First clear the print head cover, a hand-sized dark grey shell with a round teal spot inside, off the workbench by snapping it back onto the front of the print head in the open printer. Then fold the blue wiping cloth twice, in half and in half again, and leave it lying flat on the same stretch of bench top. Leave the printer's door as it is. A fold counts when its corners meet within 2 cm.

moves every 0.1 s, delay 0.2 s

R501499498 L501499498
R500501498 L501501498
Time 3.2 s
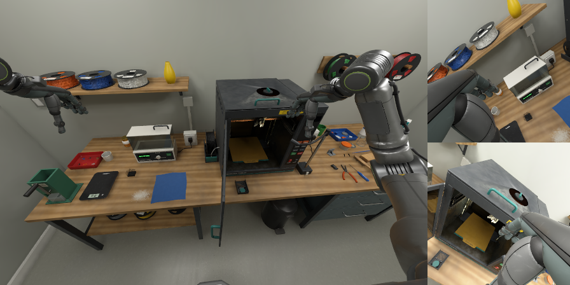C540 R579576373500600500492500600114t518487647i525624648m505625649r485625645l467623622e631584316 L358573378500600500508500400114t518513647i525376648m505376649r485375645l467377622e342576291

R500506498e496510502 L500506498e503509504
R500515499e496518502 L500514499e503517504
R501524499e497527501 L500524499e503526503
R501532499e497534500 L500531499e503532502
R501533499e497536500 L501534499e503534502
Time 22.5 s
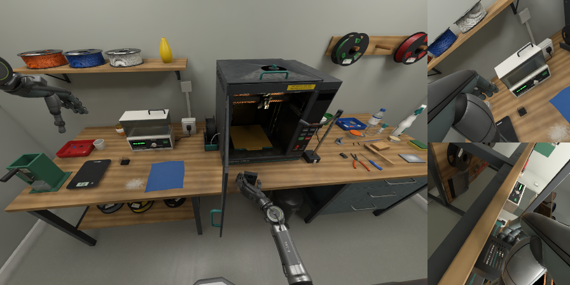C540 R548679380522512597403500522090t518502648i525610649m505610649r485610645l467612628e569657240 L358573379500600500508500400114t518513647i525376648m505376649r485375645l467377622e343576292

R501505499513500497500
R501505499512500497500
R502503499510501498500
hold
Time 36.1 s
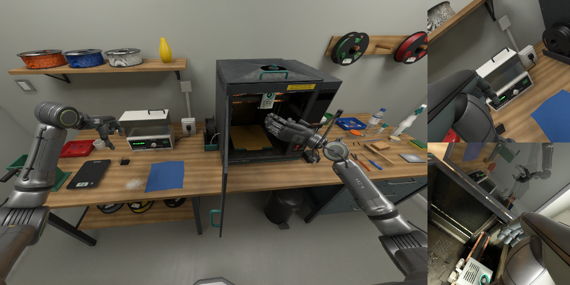C540 R573591400491493599400500491093t518500648i525611649m505611649r486611645l467612628e633621276 L387611388507599510499510401046t518492648i518410649m507448588r488452579l475454571e365614292

L553573507500498491500t500488500i500510500
L551575505498497492500t500489500i500505500
L549576502496496493500t500490500i500504500
L547578501495496494500t500490500
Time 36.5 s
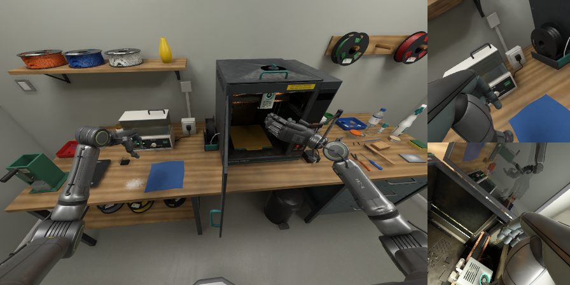C540 R573591400491493599400500491093t518500648i525611649m505611649r486611645l467612628e633621276 L404633391517598511500511401025t518478648i518422649m507448588r488452579l475454571e383630288

L544579498494496495500t500490500
L540576497493496496500t500490498i501513497m500500499r500500498l500499499
L532565495493496498500t500501500i500501500m500500501r500500499l501500500
L523549496495497499500t500501500m500500501r500500501l500500501
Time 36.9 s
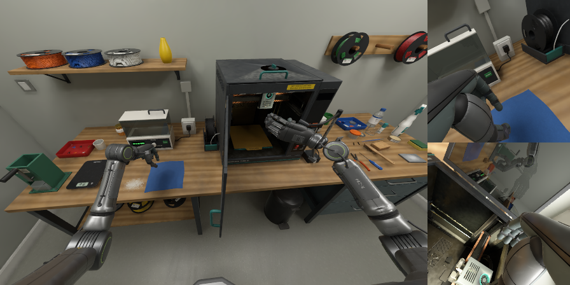C540 R573591400491493599400500491093t518500648i525611649m505611649r486611645l467612628e633621276 L419657392523597506505505400011t518466648i518425649m507448588r488452579l475454571e401640284

L513530496t500501501m500500501r500500501
Li499497500
hold
L500500499
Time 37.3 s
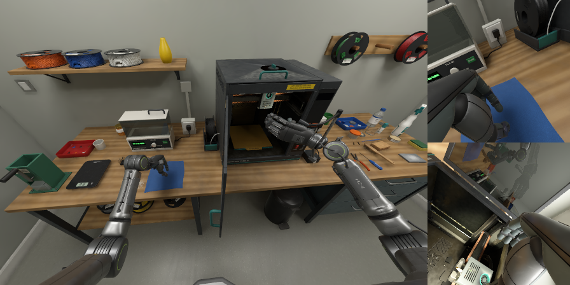C540 R573591400491493599400500491093t518500648i525611649m505611649r486611645l467612628e633621276 L426673390524597501508499400010t518465648i519426649m507448589r488452579l474454571e409643282

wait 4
L499498498
hold
hold
hold
